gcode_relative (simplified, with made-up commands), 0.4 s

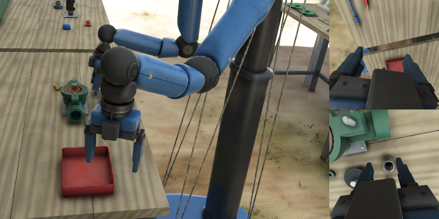R 396 -337 56, 19 -5 -98, -25 -97 0, 54. L 628 458 269, 3 1 -100, 78 -62 1, 94. Camera 910 1146 810, -44 -76 -48, -89 45 9

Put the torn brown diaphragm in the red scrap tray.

T1 G91 G1 X57.7 Y40.7 Z58.9 A0.0 B0.0 C0.0 S44.3
